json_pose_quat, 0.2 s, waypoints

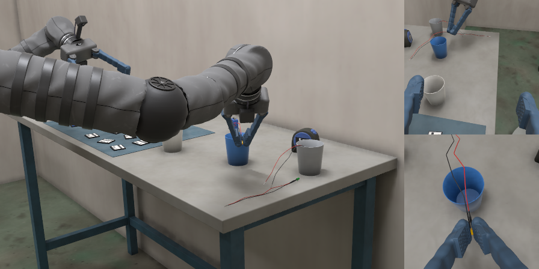R 698 -6 936, 21 55 -81, 93 -36 0, 2. L 457 341 1065, 35 -81 -46, -94 -32 -15, 124. Camera 141 -1103 1296, 37 89 -27, 92 -39 -4
{"right": {"position": [0.698, -0.006, 0.936], "rotation": [0.175, -0.783, -0.540, -0.255], "gripper": 0.002}, "left": {"position": [0.457, 0.341, 1.065], "rotation": [0.248, 0.673, -0.527, 0.455], "gripper": 0.124}}

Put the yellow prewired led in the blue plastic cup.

{"right": {"position": [0.698, -0.006, 0.917]}}
